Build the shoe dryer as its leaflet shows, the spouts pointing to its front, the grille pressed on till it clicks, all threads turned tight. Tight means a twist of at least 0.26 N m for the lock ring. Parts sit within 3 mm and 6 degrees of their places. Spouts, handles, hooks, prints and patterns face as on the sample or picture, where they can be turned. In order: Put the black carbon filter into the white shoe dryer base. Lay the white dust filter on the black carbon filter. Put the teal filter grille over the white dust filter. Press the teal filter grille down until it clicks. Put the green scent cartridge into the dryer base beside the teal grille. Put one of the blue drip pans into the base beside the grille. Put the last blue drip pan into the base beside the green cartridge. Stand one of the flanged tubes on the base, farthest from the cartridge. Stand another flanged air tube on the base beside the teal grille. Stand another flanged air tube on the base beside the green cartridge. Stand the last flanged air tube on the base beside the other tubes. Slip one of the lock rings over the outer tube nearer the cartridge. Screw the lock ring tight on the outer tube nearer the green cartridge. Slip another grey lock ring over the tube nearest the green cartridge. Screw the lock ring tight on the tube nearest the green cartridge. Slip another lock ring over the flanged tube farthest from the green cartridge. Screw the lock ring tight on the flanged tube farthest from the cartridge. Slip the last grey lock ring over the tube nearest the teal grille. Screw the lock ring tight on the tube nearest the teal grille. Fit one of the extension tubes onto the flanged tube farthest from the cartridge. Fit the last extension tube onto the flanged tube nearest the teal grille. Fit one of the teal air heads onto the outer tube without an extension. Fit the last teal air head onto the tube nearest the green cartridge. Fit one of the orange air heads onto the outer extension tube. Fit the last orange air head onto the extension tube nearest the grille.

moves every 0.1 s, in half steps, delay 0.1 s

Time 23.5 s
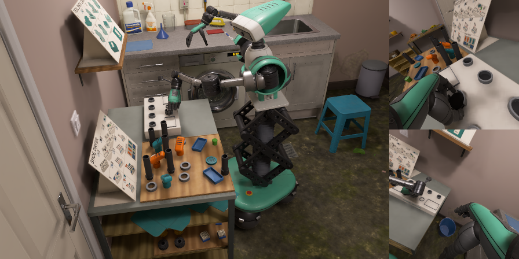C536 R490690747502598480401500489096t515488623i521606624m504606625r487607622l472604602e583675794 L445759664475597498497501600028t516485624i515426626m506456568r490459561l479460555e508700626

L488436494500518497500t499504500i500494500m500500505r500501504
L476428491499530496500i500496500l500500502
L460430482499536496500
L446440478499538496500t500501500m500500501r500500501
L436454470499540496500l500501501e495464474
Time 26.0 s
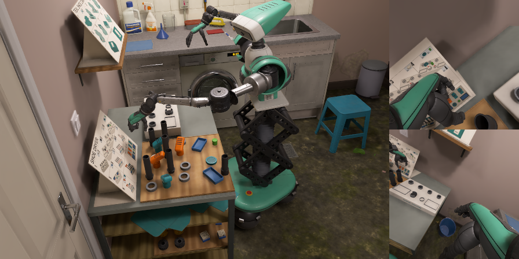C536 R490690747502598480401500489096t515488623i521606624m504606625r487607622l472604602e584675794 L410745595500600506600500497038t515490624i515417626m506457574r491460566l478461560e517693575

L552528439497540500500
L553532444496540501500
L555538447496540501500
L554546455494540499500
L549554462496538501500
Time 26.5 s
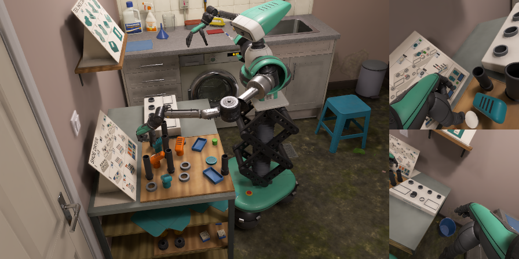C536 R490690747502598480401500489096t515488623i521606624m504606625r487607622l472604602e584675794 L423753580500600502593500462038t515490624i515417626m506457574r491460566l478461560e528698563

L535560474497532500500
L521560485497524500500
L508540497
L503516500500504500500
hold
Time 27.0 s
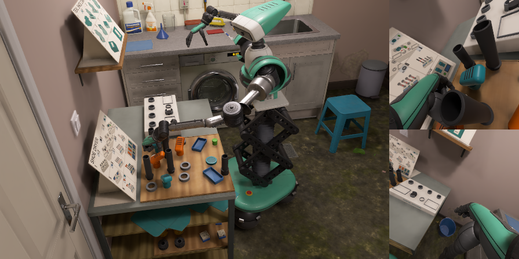C536 R490690747502598480401500489096t515488623i521606624m504606625r487607622l472604602e584675794 L430766575500600500583500444038t515490624i515417626m506457574r491460566l478461560e531705561

hold
L500516500
L498532501t500497500i500502500
L500538503t500495500i500504500e493508508
L500528500i500504500
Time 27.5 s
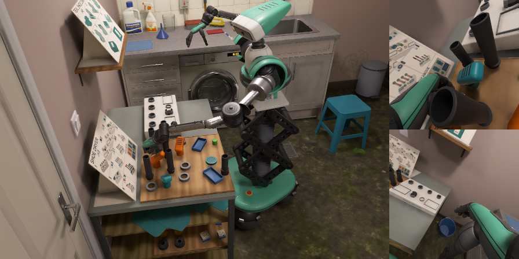C536 R490690747502598480401500489096t515488623i521606624m504606625r487607622l472604602e584675794 L430770575500600500583500444036t515489624i515418626m506457574r491460566l478461560e530706562

L500514500t500496500i500505500
L501504502t500496500i500505500
Li500506500
Lt500496500i500506500
Lt500496500i500506500
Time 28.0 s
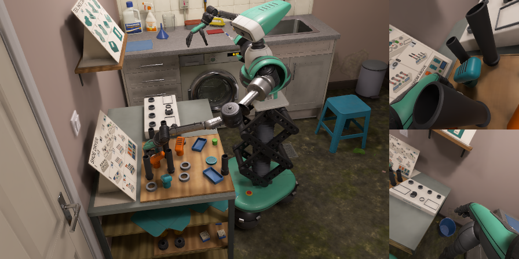C536 R490690747502598480401500489096t515488623i521606624m504606625r487607622l472604602e583675794 L430773575500600500583500444026t515483624i515426626m506457574r491460566l478461560e530707563

Lt500496500i500507500
Lt500498500i500504499
Lt500496499i501505498m500500498r499499498l501500498
Lm500500497
Lt500493499i500506499m500500497r500500497l500500497
L500496500500502500500i500506500m500500497r500500497
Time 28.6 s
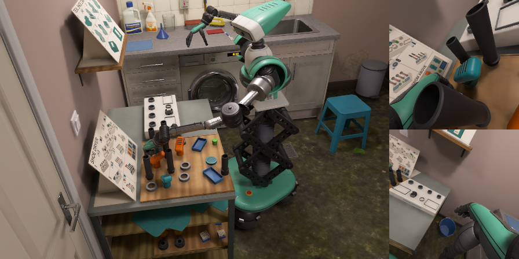C536 R490690747502598480401500489096t515488623i521606624m504606625r487607622l472604602e583675794 L430773575500600500583500444023t515481624i515430625m506456572r490460564l479461558e530707563

L500478500499504498500
L497452502496506495500m500500498r500499498l500499498
L494426505493514490500
L491410512491522487500
L488400524488524487500
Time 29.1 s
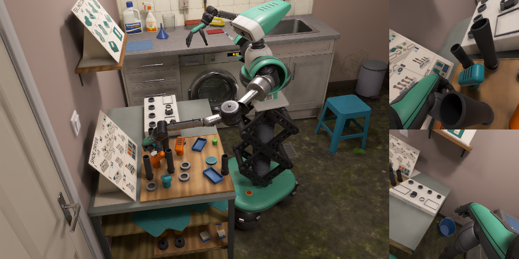C536 R490690746502598480401500489096t515488623i521606624m504606625r487607622l472604602e583675794 L429764576503600497579496439022t515481624i515430626m507456569r490459561l478460555e528703564

L484400539488526487500
L481414561489526488500
L482434583491526492500
L485458601492524493500
L489476610494522495500e464478556
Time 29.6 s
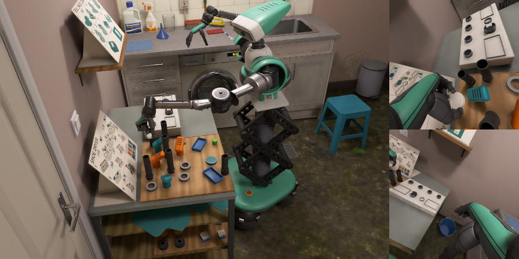C536 R490690747502598480401500489096t515488623i521606624m504606625r487607622l472604602e583675794 L426742587511598486563482424022t515481624i515430626m507456569r490459561l478460555e517692575

L496490612495522496500
L500498612498520497500
L506508612502520499500
L508512611503518500500
L512514610504518502500
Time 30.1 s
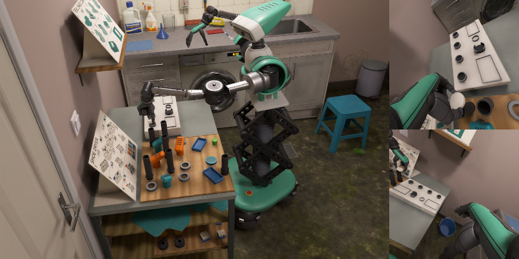C536 R490690747502598480401500489096t515488623i521606624m504606625r487607622l472604602e583675794 L425739616511597480546477414022t515481624i515430626m507456569r490459561l478460555e510690588

L516516610507518502500e495510524
L522518608508516504500e496512515
L527520604511516504500e498518511
L533524602514514505500e501526504
L538524599516514505500e504528499
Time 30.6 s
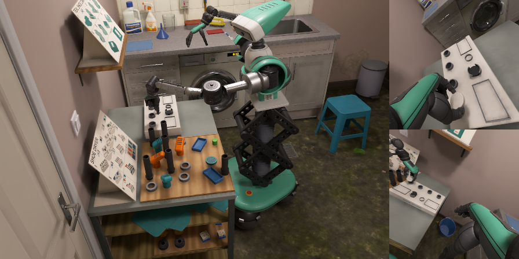C536 R490690747502598480401500489096t515488623i521606624m504606625r487607622l472604602e583675794 L430744644506599484533483407022t515481624i515430626m507456569r490459561l478460555e509694594

L546526586518512504500
L549524570518510504500
L546528543515506504500
L535526521510504503500
L518518504
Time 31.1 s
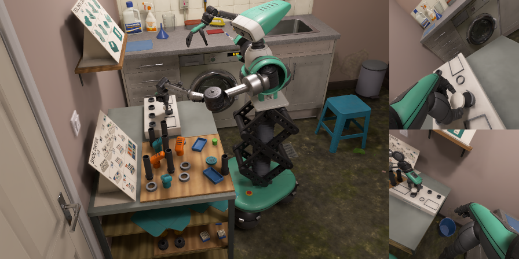C536 R490690747502598480401500489096t515488623i521606624m504606625r487607622l472604602e583675794 L442751665500600498524498403022t515481624i515430626m507456569r490459561l478460555e512703589

hold
hold
hold
hold
L500502500
L500504500
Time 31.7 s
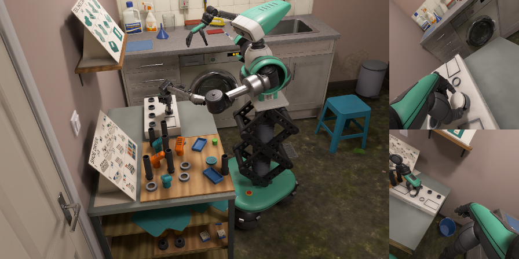C536 R490690747502598480401500489096t515488623i521606624m504606625r487607622l472604602e583675794 L444753665500600499524499403022t515481624i515430626m507456569r490459561l478460555e512703589

L500504500499500498500
L500502500
L500504500
L500506500
L500508500
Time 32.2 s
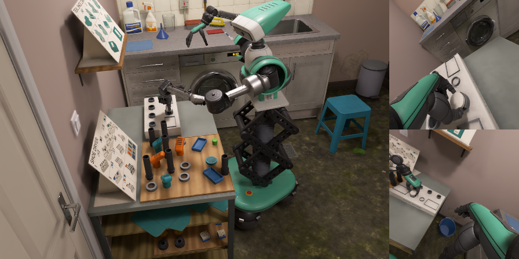C536 R490690747502598480401500489096t515488623i521606624m504606625r487607622l472604602e583675794 L444754665501600499524499403022t515481624i515430626m507456569r490459560l478460555e512704589

L500510500
L500512500
L500512500
L500510500
hold
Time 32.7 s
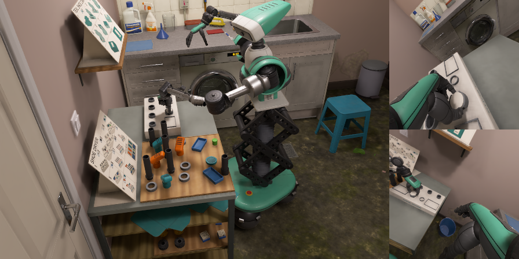C536 R490690747502598480401500489096t515488623i521606624m504606625r487607622l472604602e583675794 L444757665501600499524499403022t515481624i515430626m507456569r490459561l478460555e512705590

L502504499
L500500500
hold
L500500500
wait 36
Lt501496500i501505499
L500498500t500498500i500502500
Lt500501500i500499500
Li500498500
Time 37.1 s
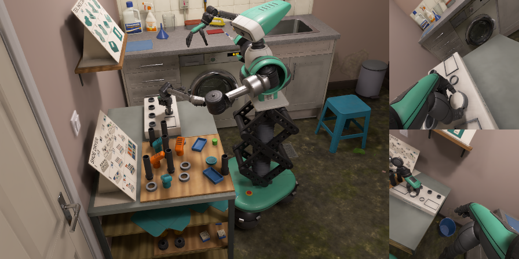C536 R490690747502598480401500489096t515488623i521606624m504606625r487607622l472604602e583675794 L444757665501600499524499403023t515482625i515429626m507456569r490459561l478460555e512705590

Lt500502500i500498500
L502496499t500502500i500498500
L505480494t500505500i500494500m500500501r500500501l500500501
L511464484502498499500t500502500i500496500m500500503r500500502l500500502
L524464458502496496500t500506500i500493500m500500504
L539474432502494496500t500510500i500490500m500500504r500500502l500500502
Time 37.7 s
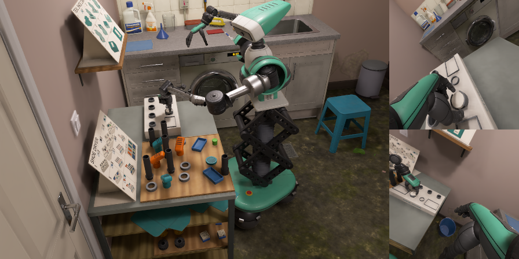C536 R490690747502598480401500489096t515488623i521606624m504606625r487607622l472604602e583675794 L445752663501600499524499403031t515486625i515423626m507457571r490459562l478460556e513704588

L552488412502492493500t500514500i500486500r500500502
L559496404502492493500t500509500i500490499r500500502e558496410
L559500402502492493500t500503499r500500502l501500501
L558502403502492493500
L558504403503492490500t500499500r500501501
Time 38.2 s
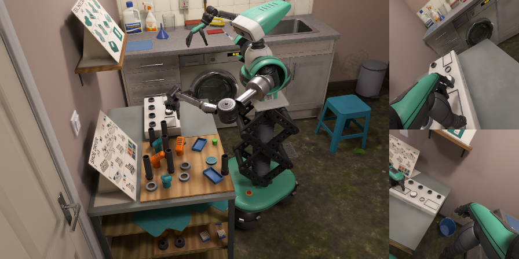C536 R490690746502598480401500489096t515488623i521606624m504606625r487607622l472604602e583675794 L458750640505600501531500405050t515498624i515409625m506457574r490459565l478460558e525703566

L559508402503492490500r500501501l500501501
L559508402502492493500
L558508403502492493500e582482447
L558508403502492493500e580476453
L558508403501492492500
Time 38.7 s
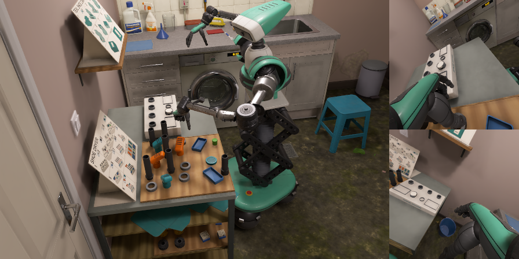C536 R490690746502598480401500489096t515488623i521606624m504606625r487607622l472604602e583675794 L473752615511599504538500408050t515497625i515408625m506457574r490460566l478461559e546701550

L558510403501492492500
L558510403502492493500
L558512403504492492500
L558512403504492492500
L558514403502490493500
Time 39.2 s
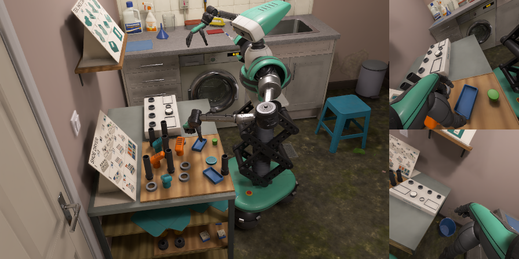C536 R490690747502598480401500489096t515488623i521606624m504606625r487607622l472604602e583676794 L488755590516598508545500411050t515497625i515408625m506457574r490460566l478461559e566695542

L558518403502490493500
L556524407504492495500
L550530416504494495500
L536540438502496496500
L521544465500496497500
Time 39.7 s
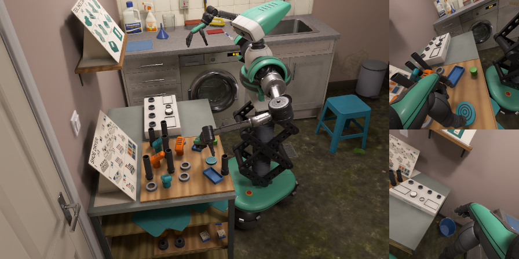C536 R490690747502598480401500489096t515488623i521606624m504606625r487607622l472604602e583676794 L501761567520597513551501414050t515497625i515408625m506457574r490460566l478461559e580688540

L509532486
hold
L500502500
hold
L500502500
L501516502
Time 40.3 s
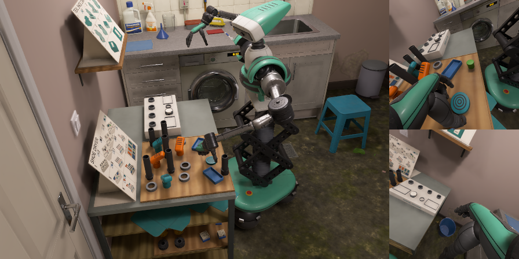C536 R490690747502598480401500489096t515488623i521606624m504606625r487607622l472604602e583676794 L503766564520597513552501415050t515497625i515408625m506457574r490460566l478461559e580689540

L500532503499500498500t500498500i500504500
L498538501t500496500i500506500
L500530500i500506500
L502516499t500496500i500506500
L500506500t500496500i500506500
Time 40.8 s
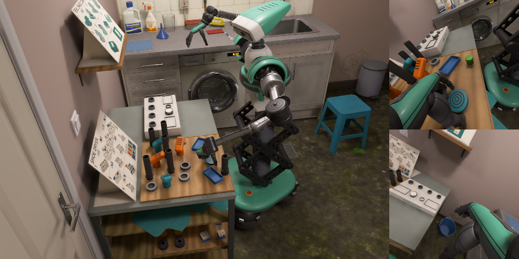C536 R490690747502598480401500489096t515488623i521606624m504606625r487607622l472604602e583676794 L503773564521597513552500415044t515494625i515414625m506457574r490460566l478461559e578691540

Lt500496500i500506500
Lt500496500
Li500506500
Lt500496500
hold
Lt500499500i500502500
Lt501497500i501505500m500500498r500499498l501500499
Lm500500497r500500497l501500497
L502498499m500500497r500500497
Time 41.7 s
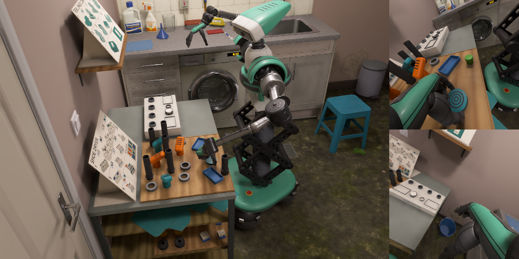C536 R490690747502598480401500489096t515488623i521606624m504606625r487607622l472604602e583676794 L503773564521597513552500415036t515489625i515419625m507457573r490460566l479461559e578691540

L501480502t500497500m500500497r500500497l500500498
L494460509
L476446535500502500500
L462446563t500496500m500500499r500499499l500499499
L447454584500504500500
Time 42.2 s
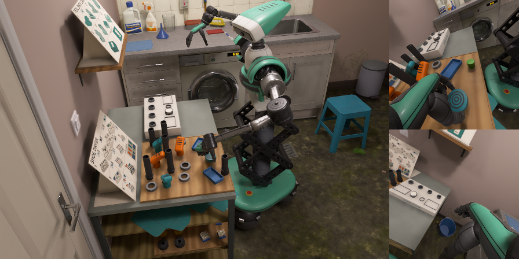C536 R490690746502598480401500489096t515488623i521606624m504606625r487607622l472604602e583676794 L502767567521597513552500415036t515489625i515420625m507457569r490460562l479461556e579690540

L442464593
L438470598e439522508
L441474598501502502500
L441476598501504502500
L442480600
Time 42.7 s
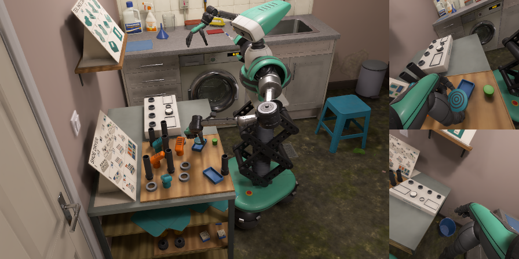C536 R490690746502598480401500489096t515488623i521606624m504606625r487607622l472604602e583675794 L487757590521597512550499413035t515489625i515420625m507456569r490459561l479460555e566695542

L439478600501502502500
L439480600501502502500
L438482598500502500500e418516541
L439484600500502500500e416510547
L441484598501504502500e418506553
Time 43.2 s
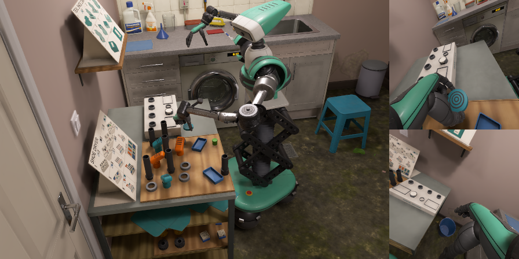C536 R490690747502598480401500489096t515488623i521606624m504606625r487607622l472604602e583675794 L472752616522597511548500412035t515489625i515420625m507456569r490459561l479460555e546701550

L441486598
L438484598501502502500
L439486600498502501500
L441490598
L441494598500502503500e435494587
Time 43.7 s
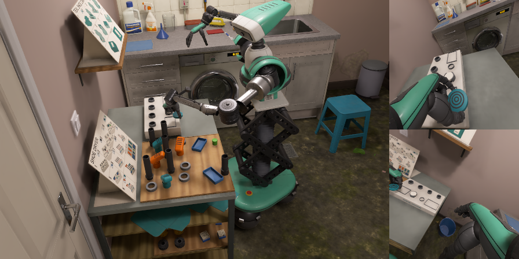C536 R490690747502598480401500489096t515488623i521606624m504606625r487607622l472604602e583676794 L457748641523597511545500411035t515489625i515420625m507456569r490459561l479460555e525703567

L443500592501502502500e445492590
L448506581501502502500
L464522556
L481532531
L493526510500500503500
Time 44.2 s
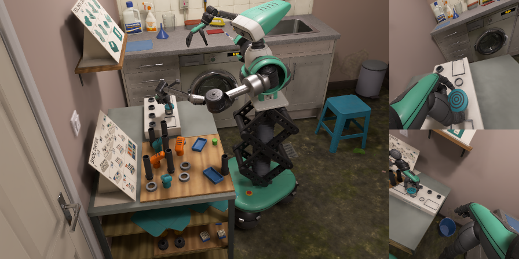C536 R490690747502598480401500489096t515488623i521606624m504606625r487607622l472604602e583675794 L444749664523597511543500410035t515489625i515420625m507456569r490459561l479460555e512702590

hold
L500502497
hold
hold
L499502498500500497500
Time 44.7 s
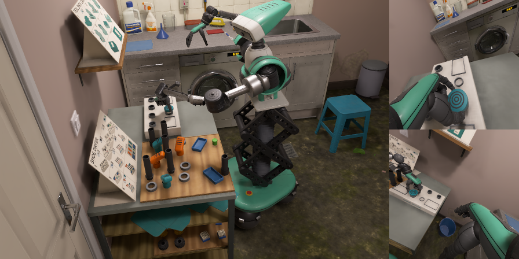C536 R490690747502598480401500489096t515488623i521606624m504606625r487607622l472604602e583675794 L443753665522597510543500410035t515489625i515420625m507456569r490459561l479460555e511704592

L498506497
L500506497
L502504499
L500504500
L500506500
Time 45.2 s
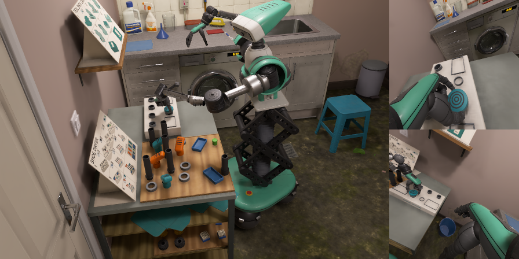C536 R490690747502598480401500489096t515488623i521606624m504606625r487607622l472604602e583675794 L443754664523597511543500410035t515489625i515420625m507456569r490459561l479460555e511704592

L500510500
L500510500
L500510500
L502508499
hold
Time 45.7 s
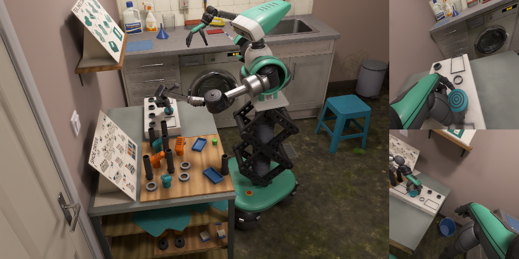C536 R490690747502598480401500489096t515488623i521606624m504606625r487607622l472604602e583675794 L443756665523597511543500410035t515489625i515420625m507456569r490459561l479460555e511705593

L500498500
hold
L500500500
hold
hold
hold
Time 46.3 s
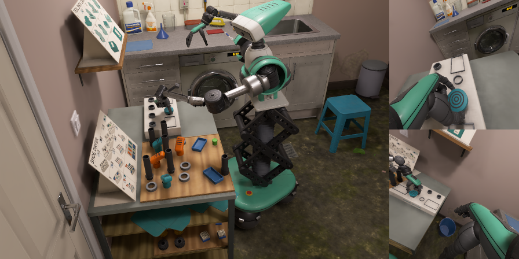C536 R490690747502598480401500489096t515488623i521606624m504606625r487607622l472604602e583675794 L443756664523597511543500410035t515489625i515420625m507456569r490459561l479460555e511705593

Lt500497500i500503500
Lt500499500i500501500
Lt500501500i500499500
Lt500502500i500499500
Lt500502500i500498500
Lt500503500i500497500
Lt500505500i500494500m500500501r500500501l500500501
Lt500503500m500500503r500500502l500500502
Lt500502500m500500504r500501503
Lm500500504r500501503l500500502
Li500499500
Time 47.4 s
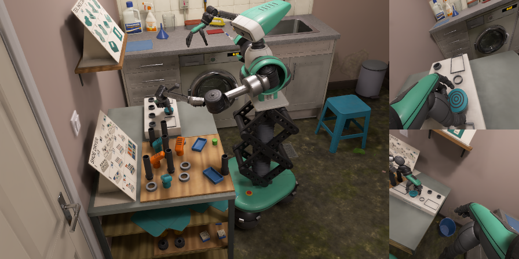C536 R490690747502598480401500489096t515488623i521606624m504606625r487607622l472604602e583675794 L443756664523597511543500410044t515494625i515413625m507457571r491459563l478460557e511705593

Lr500500502
Ll501501502
L500498500m500500501
L502492499l500501501
L503478498496500501500
L505466494491502502500
L511468482480502503500
